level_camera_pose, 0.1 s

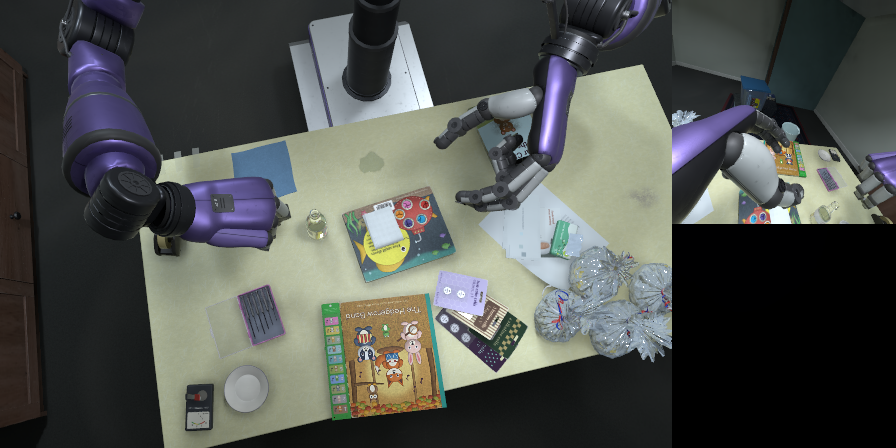R -179 934 248, 0 100 0, 98 0 21, 17, tips 26 58 218, 42 100 219, 11 101 219, -18 73 103, -38 72 94. L 232 769 303, -77 59 -24, -32 -3 95, 89, tips 26 -23 218, 41 -138 219, 11 -140 219, -18 -70 116, -37 -68 105. Camera 1157, 0 97 25, 100 0 0
R455733312500600500598500521017t500500500i500500500m500500500r500500500l500500500 L558692326423559476468497595089t500500500i500500500m500500500r500500500l500500500

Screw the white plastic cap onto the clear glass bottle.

R461728313500600500594500535002t501505499i499498500m500497499l501499501 L552704324421557477471497596084t500498500i500501500m500502500r500499500l500500499
